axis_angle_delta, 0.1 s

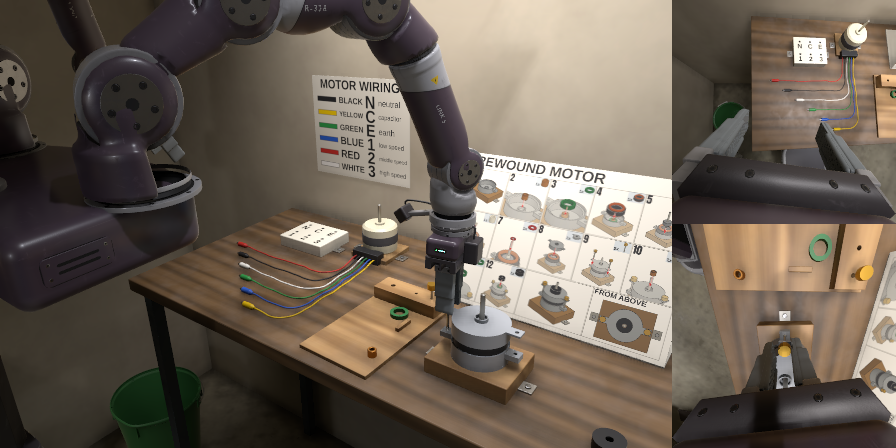R 441 -388 112, -2 1 -100, 99 14 -2, 24. L 402 256 293, 48 -11 -87, -22 -98 1, 94. Base. Camera -279 -745 571, 72 58 -37, 61 -79 -5

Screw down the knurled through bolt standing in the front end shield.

right position: 0.0 0.0 0.0; rotation: 0.02 -0.02 1.00 27.5
left position: 0.0 0.0 0.0
base: 0.0 0.0 0.0
